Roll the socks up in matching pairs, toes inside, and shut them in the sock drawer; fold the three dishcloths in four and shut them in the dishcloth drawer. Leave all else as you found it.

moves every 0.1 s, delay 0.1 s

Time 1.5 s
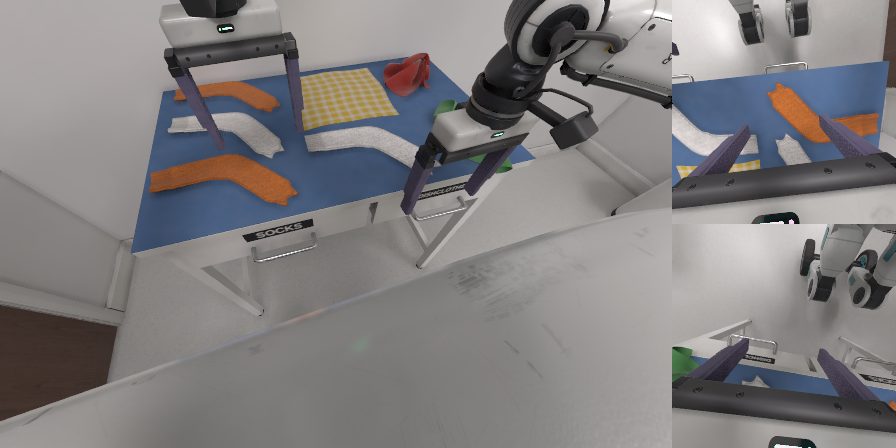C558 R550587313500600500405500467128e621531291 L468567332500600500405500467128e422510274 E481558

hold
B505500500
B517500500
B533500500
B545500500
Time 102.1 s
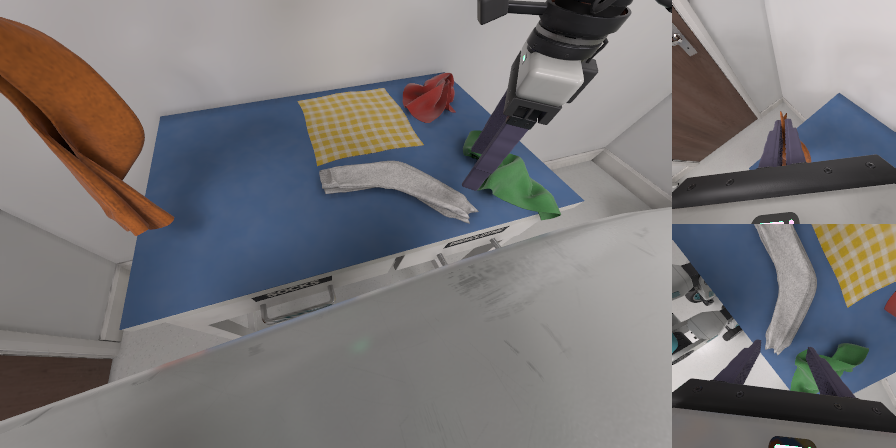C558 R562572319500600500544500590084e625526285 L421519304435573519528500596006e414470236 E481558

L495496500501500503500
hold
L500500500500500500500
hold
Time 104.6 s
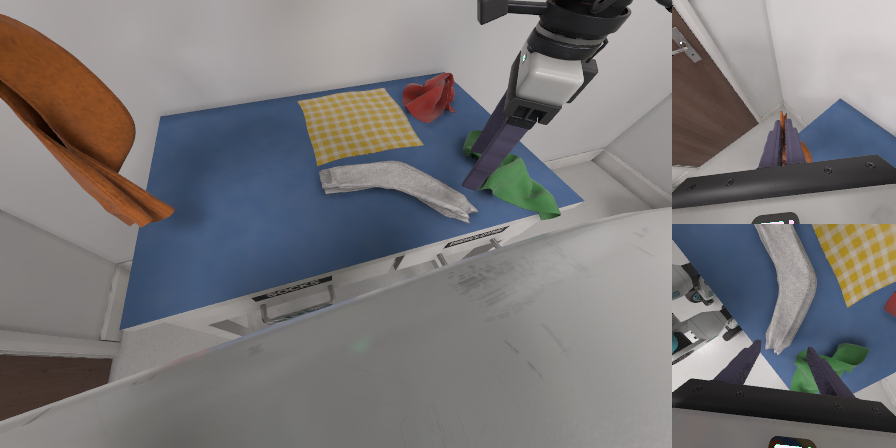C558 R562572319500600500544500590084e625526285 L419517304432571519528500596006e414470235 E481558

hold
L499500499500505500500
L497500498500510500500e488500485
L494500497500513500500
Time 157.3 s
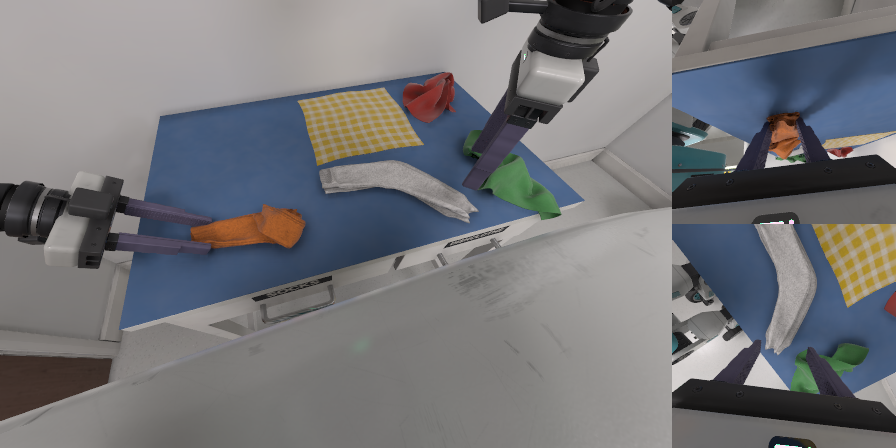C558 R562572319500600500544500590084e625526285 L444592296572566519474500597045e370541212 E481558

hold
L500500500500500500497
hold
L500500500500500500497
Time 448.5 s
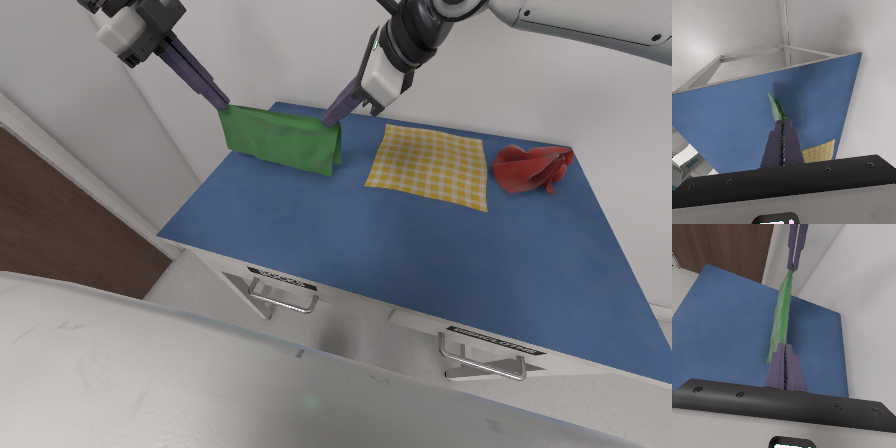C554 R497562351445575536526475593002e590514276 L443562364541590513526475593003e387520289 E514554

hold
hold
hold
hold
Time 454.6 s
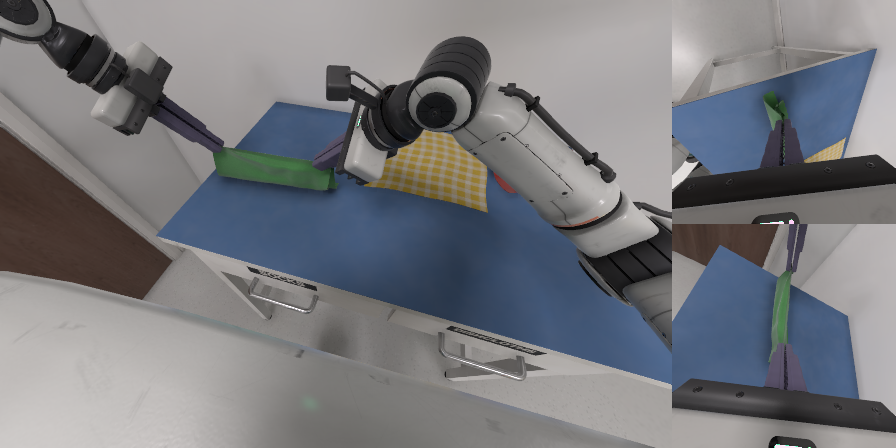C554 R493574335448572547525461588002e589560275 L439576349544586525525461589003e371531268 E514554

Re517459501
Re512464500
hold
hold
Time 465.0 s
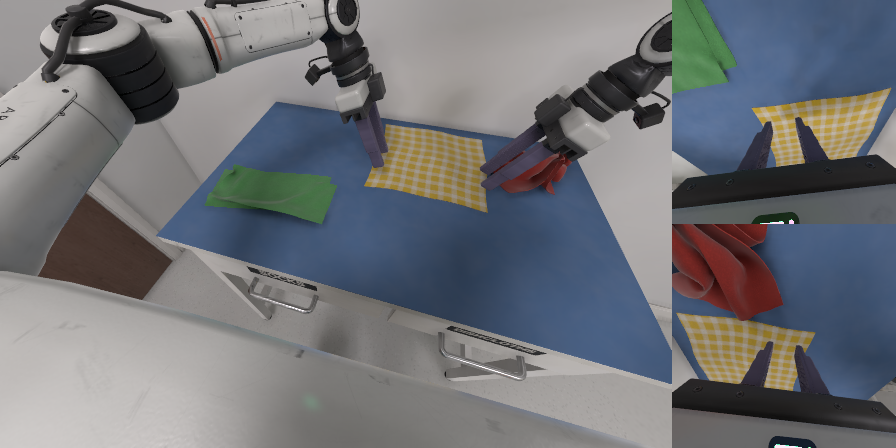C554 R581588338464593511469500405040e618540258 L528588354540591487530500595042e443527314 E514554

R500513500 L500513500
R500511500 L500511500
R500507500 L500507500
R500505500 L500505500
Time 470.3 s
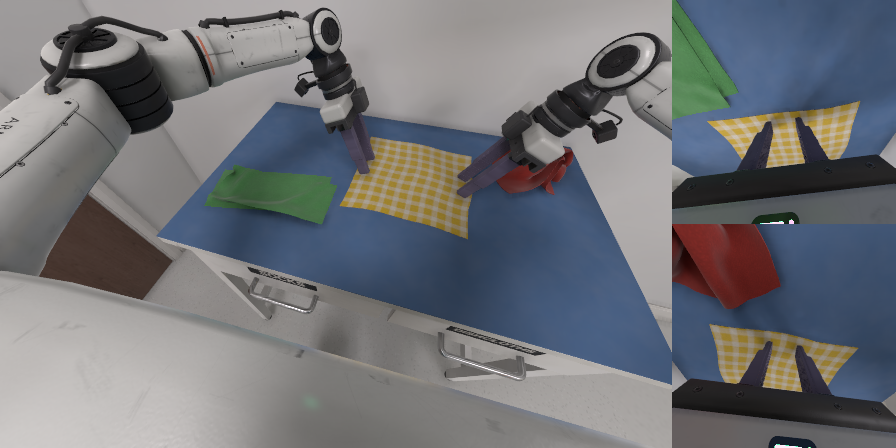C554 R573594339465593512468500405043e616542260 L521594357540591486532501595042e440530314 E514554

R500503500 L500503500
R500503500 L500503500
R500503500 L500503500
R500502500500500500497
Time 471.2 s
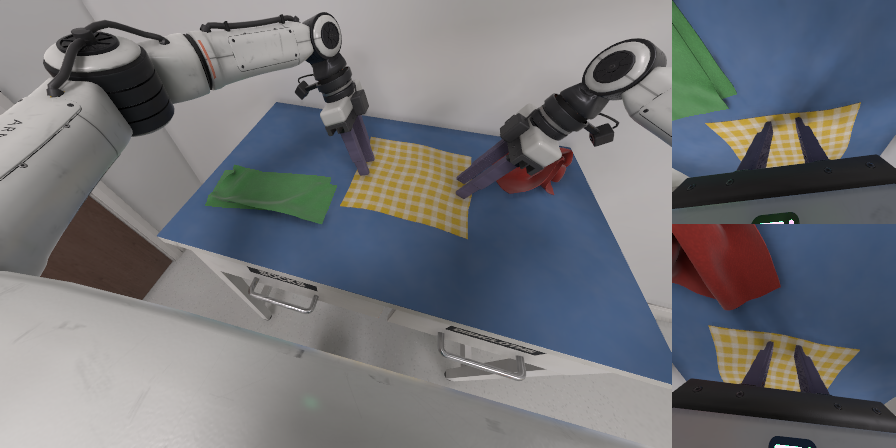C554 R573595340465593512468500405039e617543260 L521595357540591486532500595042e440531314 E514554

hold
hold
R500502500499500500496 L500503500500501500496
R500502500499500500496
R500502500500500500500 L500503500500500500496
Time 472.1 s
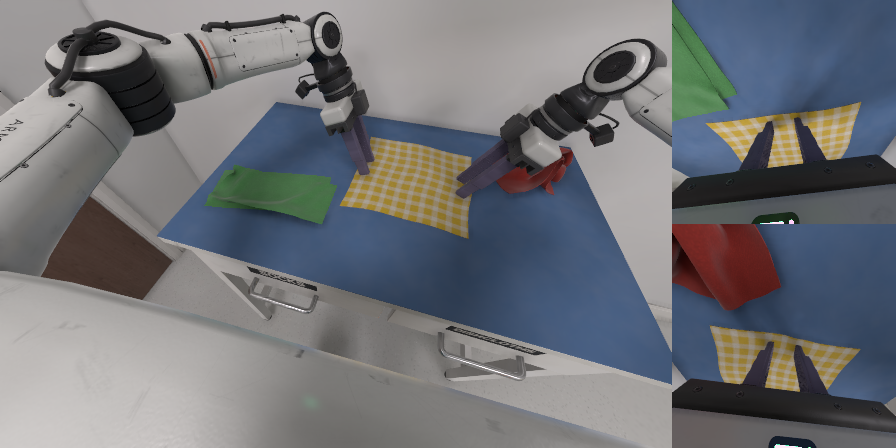C554 R573595340464593513467500405038e617543260 L521595357540591486533500594035e440531314 E514554

hold
hold
R500502500499500500500
hold
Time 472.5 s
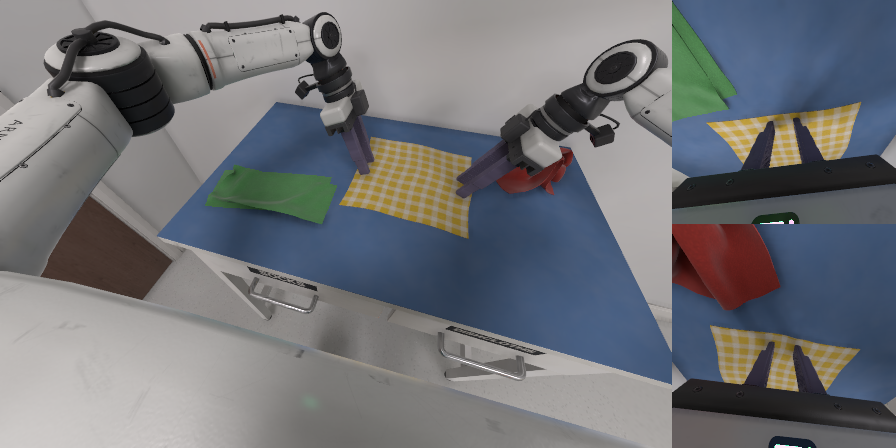C554 R573595340464593513467501405035e617543259 L521595357540591486533500595035e440531314 E514554

hold
R500502500500500500496 L500503500500500500496
hold
R500502500500500500497 L500503500500500500496
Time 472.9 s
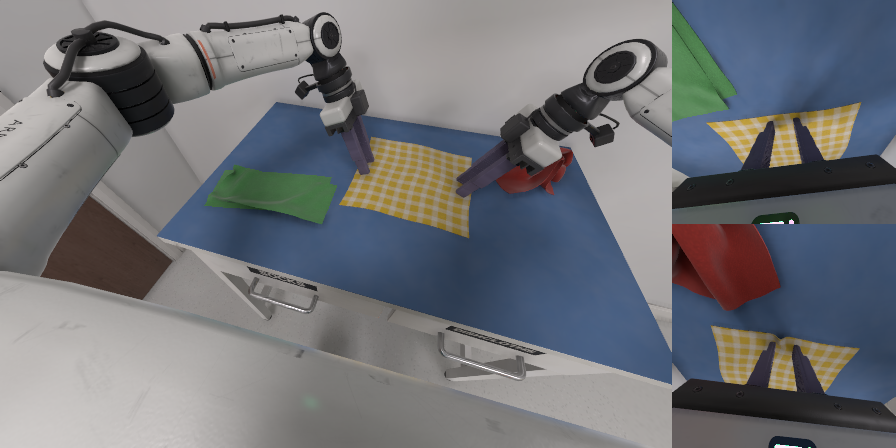C554 R573595340464593513467500405031e617543259 L521595357540590486533500595035e440531314 E514554

L500503501500500501497
hold
hold
hold
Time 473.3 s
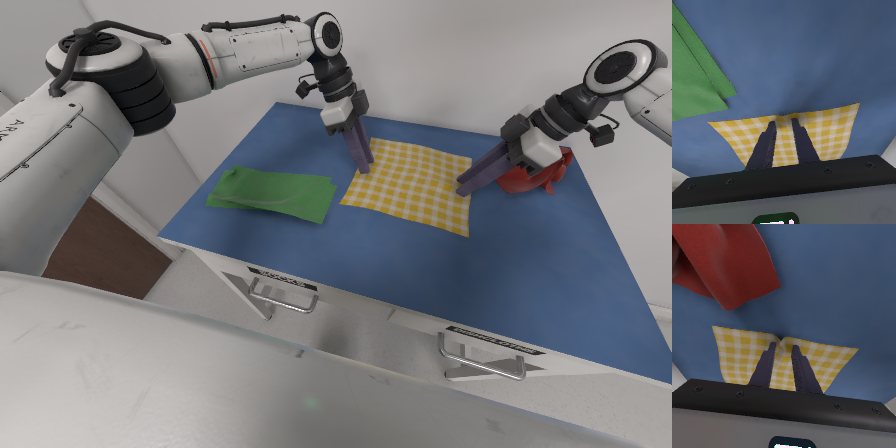C554 R573595340464592513467500405029e617543259 L521595357540591486533500595029e440531314 E514554

R500503500499500500496 L500503500500500500496
hold
R500502500500500499497 L500503500500500500497
hold
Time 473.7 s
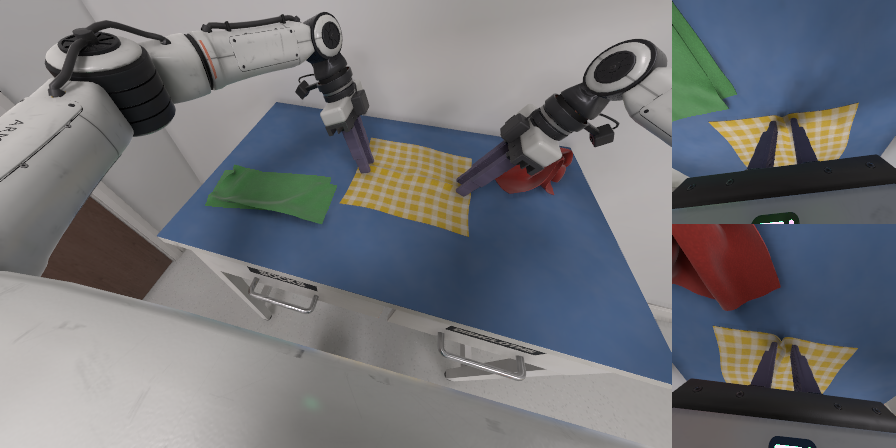C554 R573595340464593512467500406025e617543260 L521595357540591486533500595025e440531314 E514554

R500502500500500500496 L500503500500500500496
hold
R500503500499500500497 L499503501500500500497
hold
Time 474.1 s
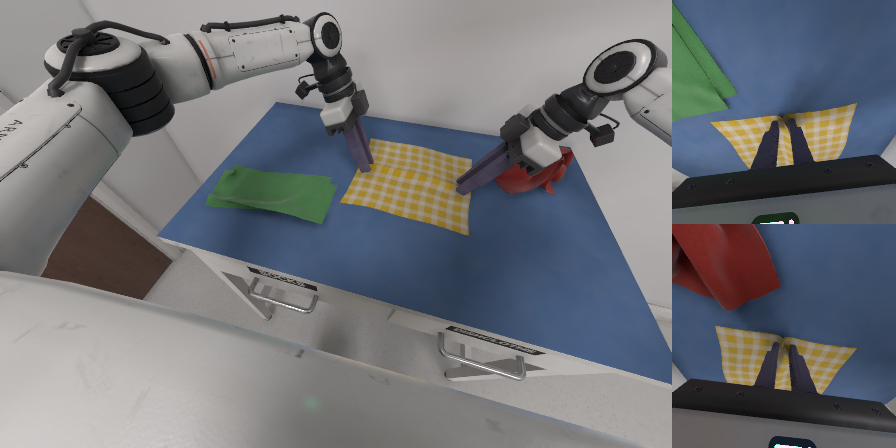C554 R573595340465593513467501406019e617543259 L521595357540591486533500595019e440531314 E514554

hold
hold
R500502499500500500496 L500503500500500501496
hold
R500503500 L500503500500500500497
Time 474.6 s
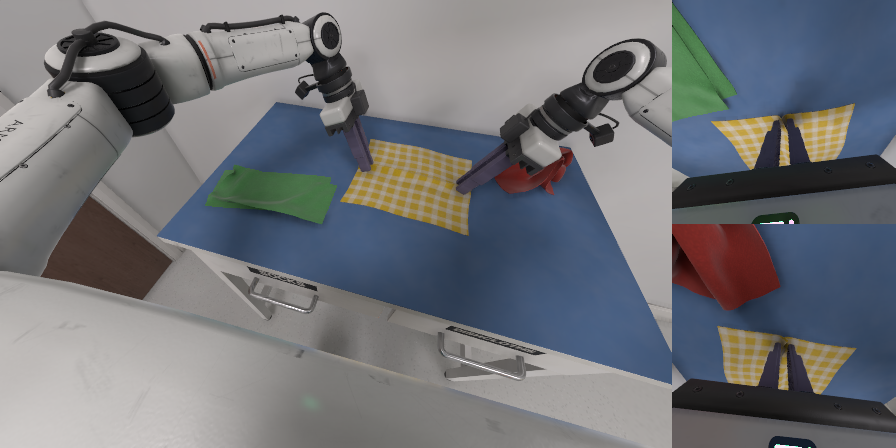C554 R573595340465593513467500406012e617543259 L521595357540591486533500594013e440531314 E514554

hold
R500503500499500500497 L499503500500500500497
R500503500499500500497
R500503500500500500497
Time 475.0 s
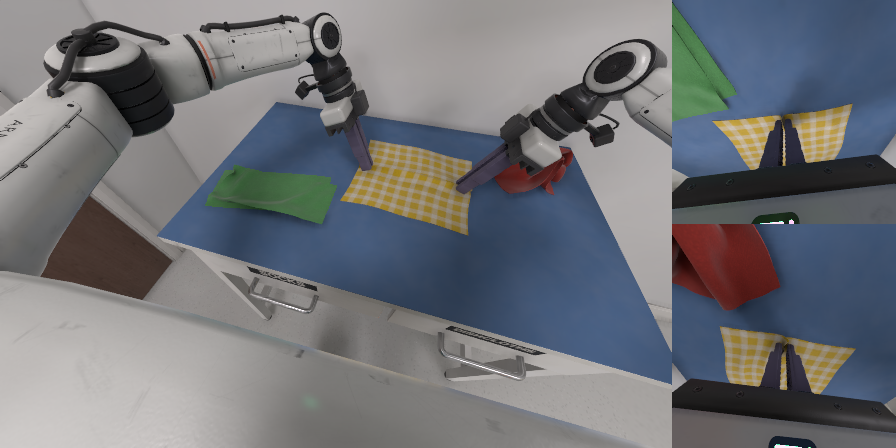C554 R573595340464593513467500406009e617543260 L521595357540591487533499595005e439531314 E514554

hold
R501503499499500500504
hold
R500503499500500499497 L500503500499500501497
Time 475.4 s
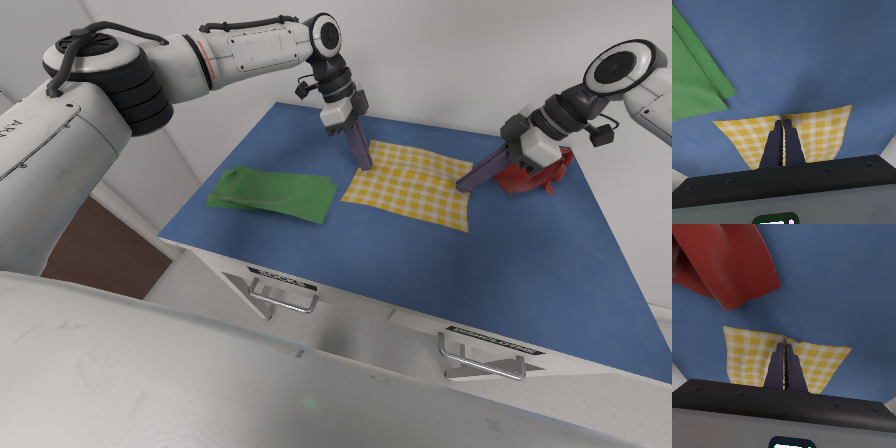C554 R573595340464592513467500406003e617543260 L521595357540590487533499595005e439531314 E514554

R500503499500500499497
hold
L499503500500500500505
R500503499499500500505
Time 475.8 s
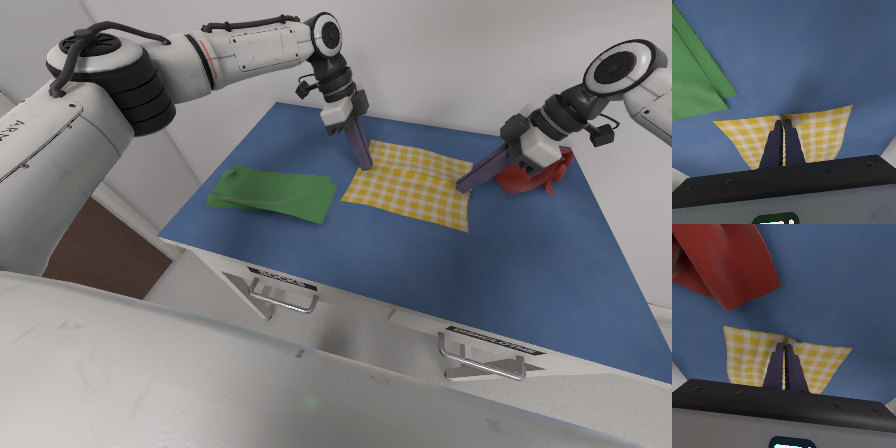C554 R573595340465593513467501406005e617543259 L521595357540591486533500595005e440531314 E514554

R501503500499500500505 L499503500500500501505
hold
hold
hold
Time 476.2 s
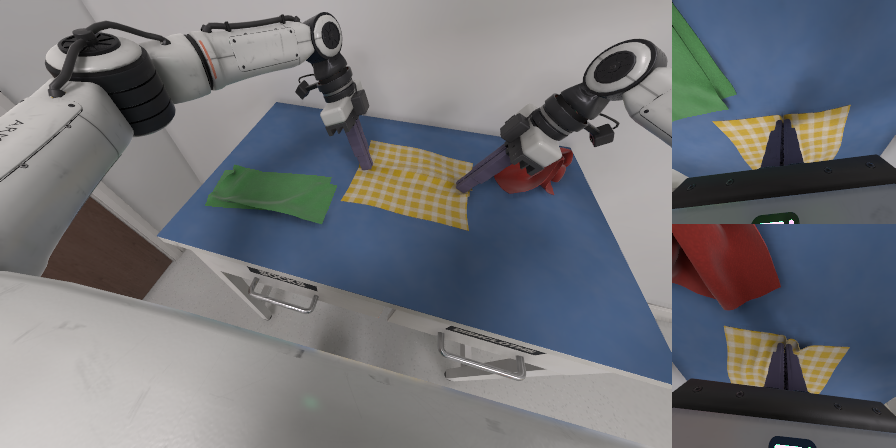C554 R573595340464593513467500405002e617543260 L521595357540591486533500595002e440531314 E514554

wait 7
R501499499 L499499500
R501494499 L499495500
R500489500 L500490500
R500487500 L499487500
R500486500 L499486500
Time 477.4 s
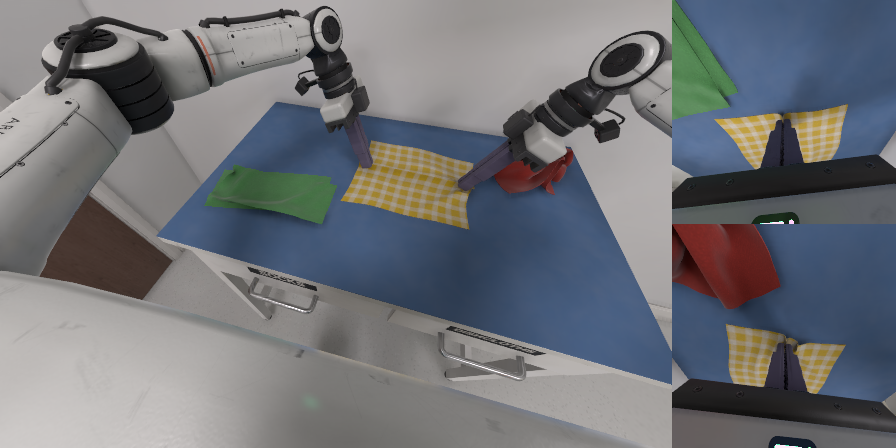C554 R573593339464593512467500405002e617542259 L521593357540591486533500594002e440530314 E514554

R501485500 L499486500
R501485500 L500485501e502491499
R501485500 L500485501e501489498
R501484500501500500500 L499485500501500500500
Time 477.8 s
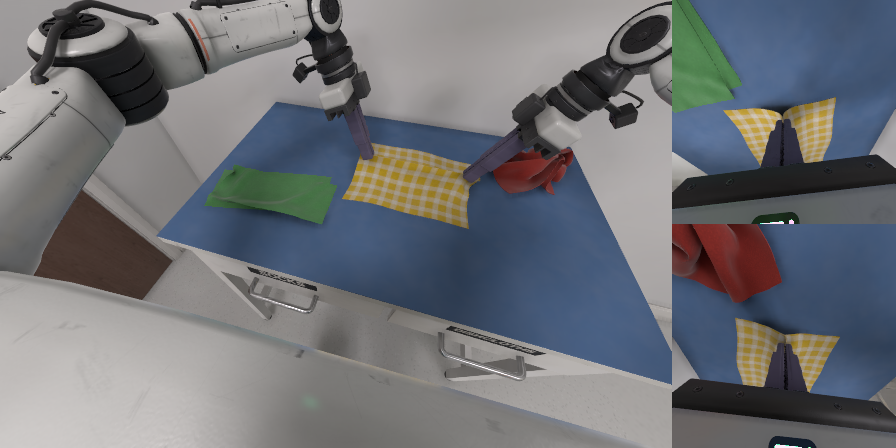C554 R573586339464593512467500405002e616539260 L521586357540591486533500595002e440527314 E514554

R501484501502500499500 L499483500502500499500
R501482501503500499500 L499482501503500499500
R501481502504500499500e504490497 L500481502504500499500
R502480502506500498500e505489495 L500480502506500499500
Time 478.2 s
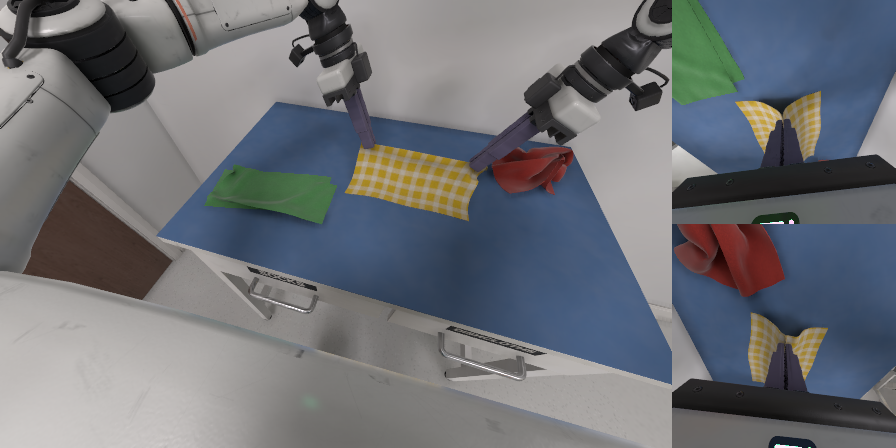C554 R573579340465592515468503405002e617536260 L521579357541591489533497594002e438523313 E514554

R501480503507500498500 L499479502507500499500
R501480503507500498500 L499480502507500498500
R502481503507500498500 L500481502507500498500
R502483503506500498500 L500483501507500499500
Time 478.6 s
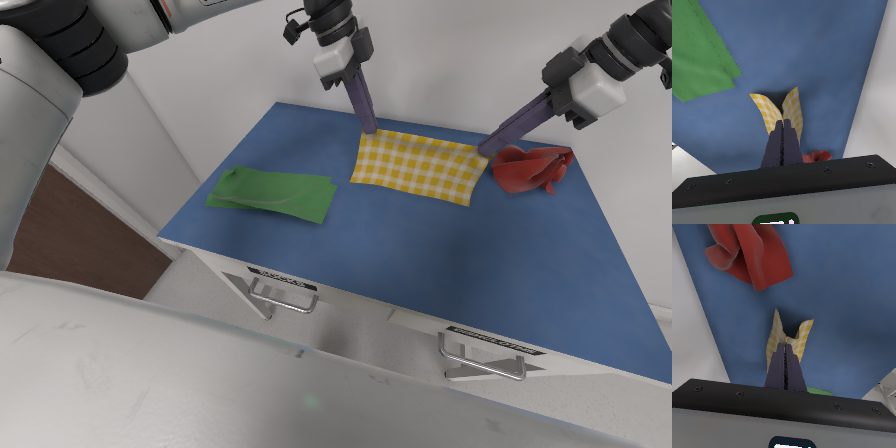C554 R573570341467591524468513406002e619533258 L521570358543590498532487594002e434518312 E514554

R502485502506500498500 L500485501506500499500
R501488502505500499500 L499488502505500499500e494491497
R501491501503500499500 L499491502503500499500e494492496
R501495501502500499500 L500495501
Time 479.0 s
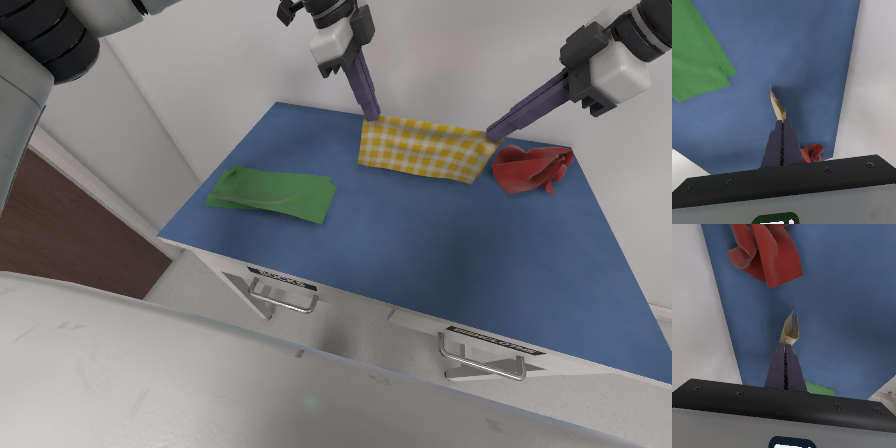C554 R574564342469590532468522408002e620531255 L521564358545589505532478592002e430514311 E514554

L499499500501500500500
L499500500
hold
hold
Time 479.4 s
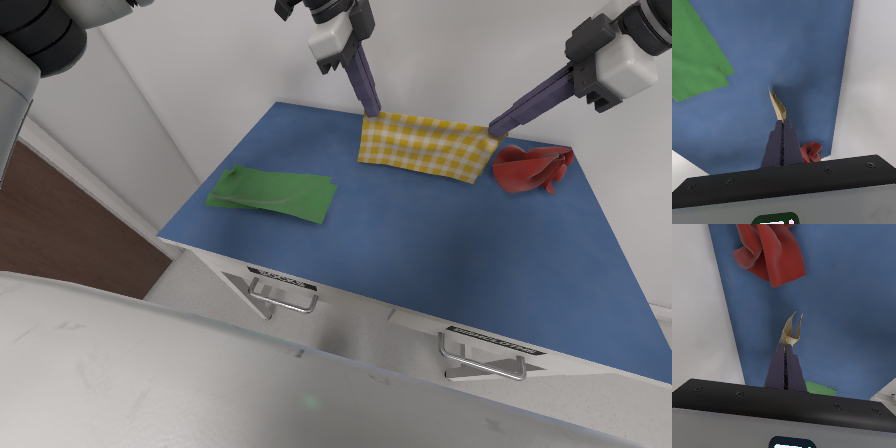C554 R574561342470589534468524408002e621530255 L521562358546589508532476592002e429513310 E514554

hold
hold
hold
hold
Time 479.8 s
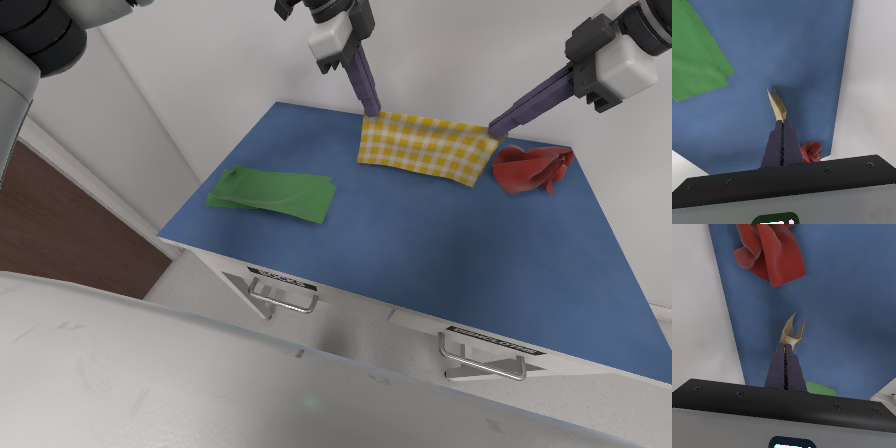C554 R574561342470589534468524408002e621530255 L521561358546589508532476592002e430513310 E514554

hold
hold
hold
hold
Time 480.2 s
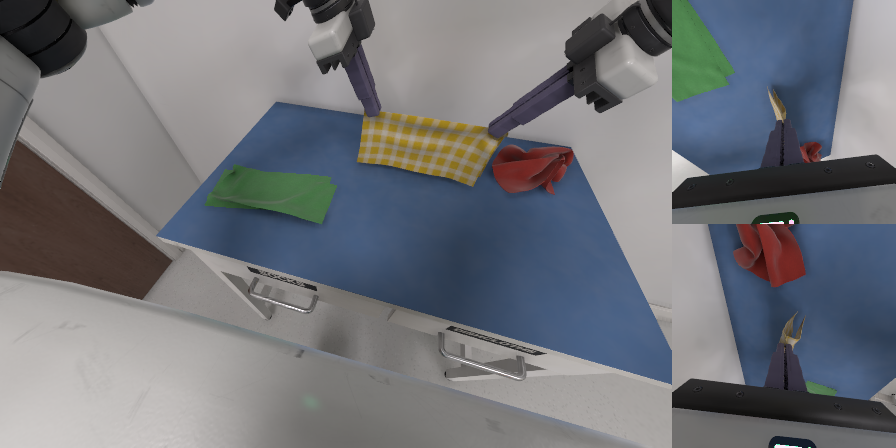C554 R574561342470589534468524408002e621530255 L521561358546589508532476592002e430513310 E514554

hold
hold
hold
hold
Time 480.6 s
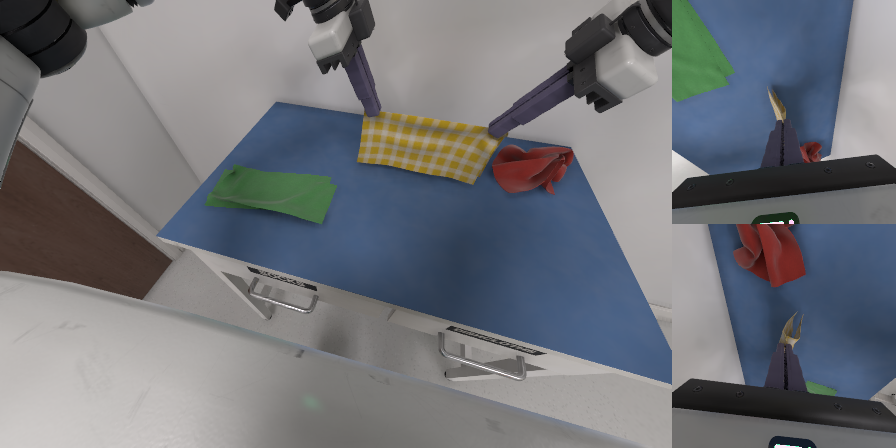C554 R574561342470589534468524408002e621530255 L521561358546589508532476592002e430513310 E514554

hold
R499505498 L498504499
R498509497501500500500 L497509498501500500500
R498511497502500499500 L496512498502500500500
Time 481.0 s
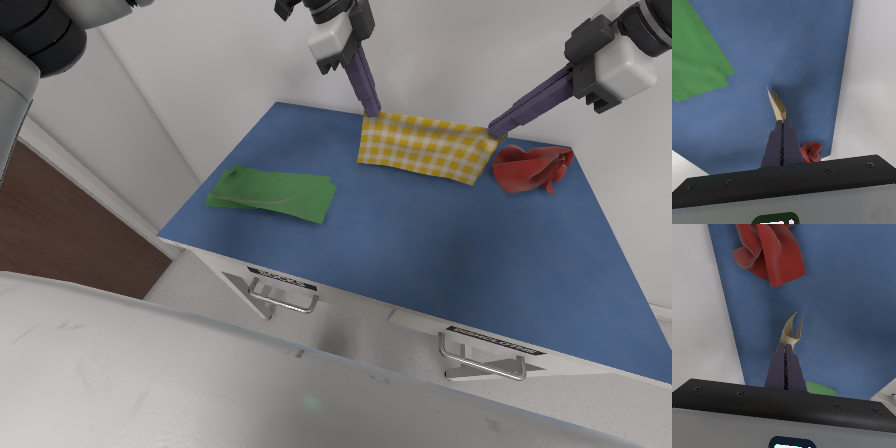C554 R573562342470589534468524408002e621531255 L521562358546589508532476592002e429513310 E514554

R498512496502500499500 L496512496503500500500
R496513494503500499500 L495513495503500500500
R495514492503500499500 L494514493503500499500
R495514491503500499500 L494514492503500499500
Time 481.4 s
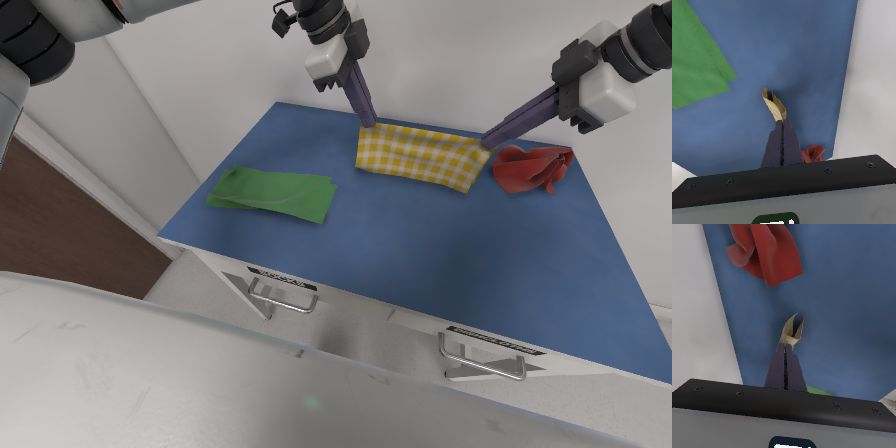C554 R572567340470588538469529409002e623534252 L519567356546588511532472591002e424515310 E514554

R495514490503500499500 L493514491503500500500
R495514490502500499500e507504488 L494514490502500500500
R495514489501500499500e507502488 L494514489502500500500
R496513488501500499500 L494514488502500500500e488501496
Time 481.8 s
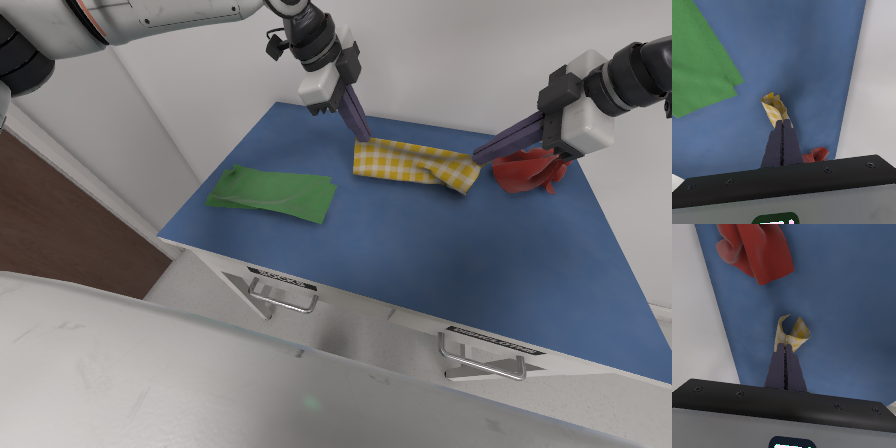C554 R569573336471586542469533411002e626537247 L517573352547587515531467589002e418518308 E514554

R496513488501500500500 L494513488
R496513487501500500500 L494512488501500500500
R496515486501500499500 L495514487501500500500
R496513486 L495513487
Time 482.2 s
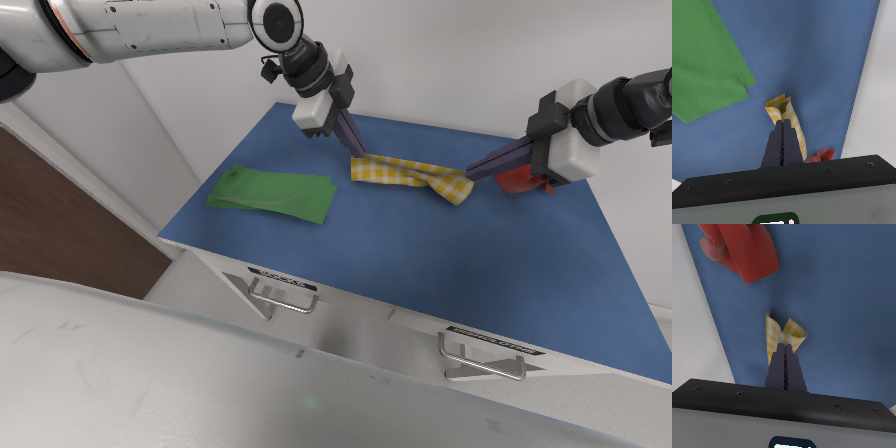C554 R567579331472585544469535412002e629538242 L514579347548586517531465588002e413519307 E514554

R496513486500500500500 L495513486501500500500
R496513485501500500500 L494513486
R496512485 L494512485
R496512485 L495511485
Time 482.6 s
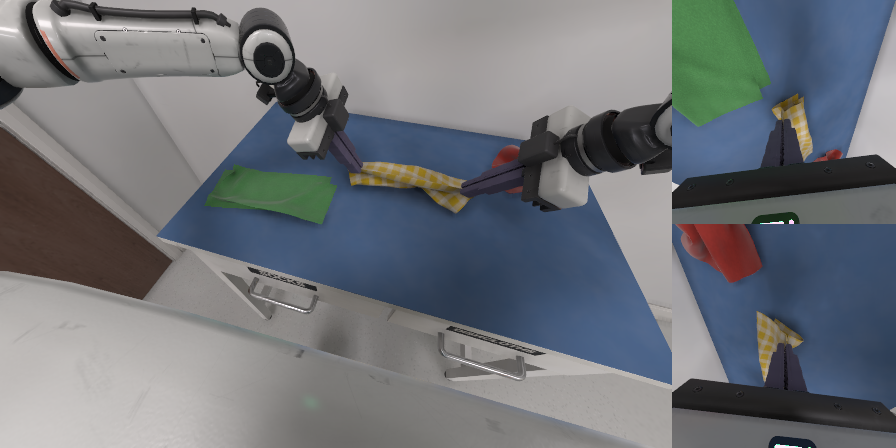C554 R565584325472585545469537412002e631541237 L513584341548585519531463588002e409521305 E514554

R496511485 L495511486
R497510484 L495511486
R497509484 L496510485501500500500e495499497
R497509485 L496509485
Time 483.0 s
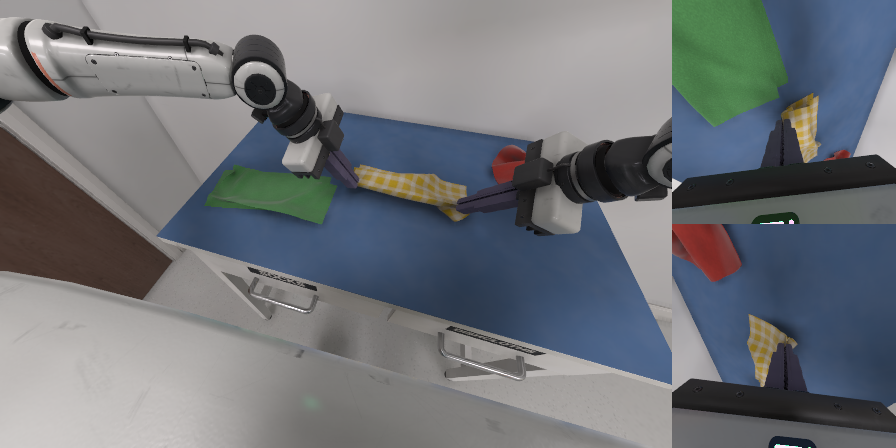C554 R564589318472584546469537412002e632542232 L511589335548585519531463588002e406522304 E514554

R497509485 L495507485
R497507486 L496507486
R497506487 L497506488
R498505489 L497504490
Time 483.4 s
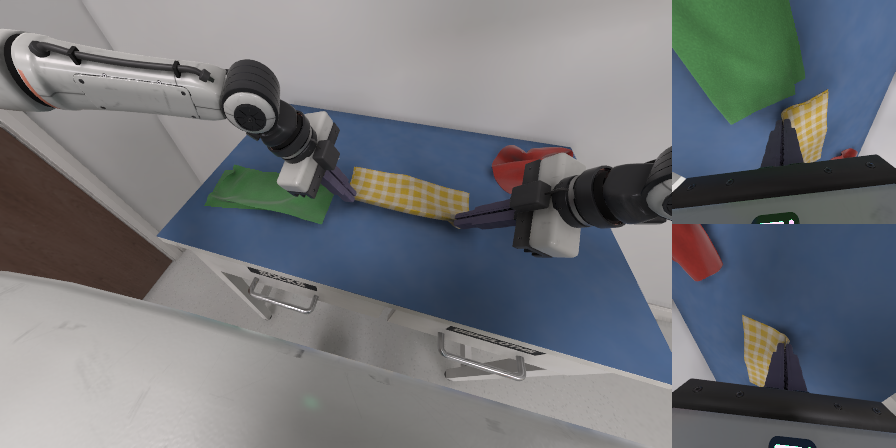C554 R562592312472584546469537412002e634543228 L509592328549585520531462587002e403522303 E514554

R498503491 L497503492
R499501493 L497502493
R500501495 L498501495
L499501497
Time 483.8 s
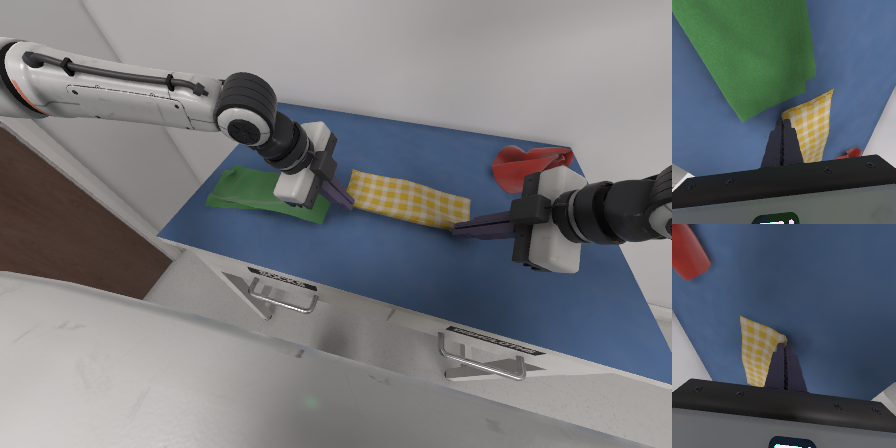C554 R561594308472585545469537412002e634543226 L508594324549585520531462587002e402523302 E514554

hold
hold
hold
R500500500500500499510 L499500501500500501510
R500500500500500499505 L499499501500500501505
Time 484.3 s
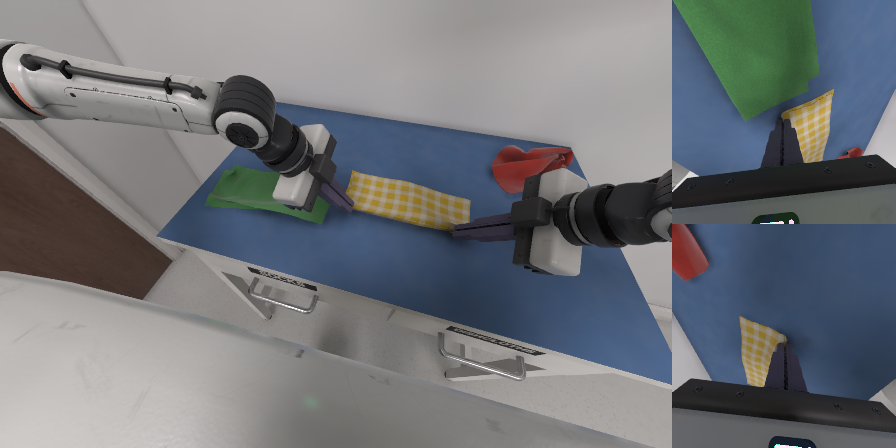C554 R561594307472585545469537412002e634543225 L508594323548585519531463587002e402523302 E514554

R501499500500500500508 L500499500500500500508
L500499500
hold
hold
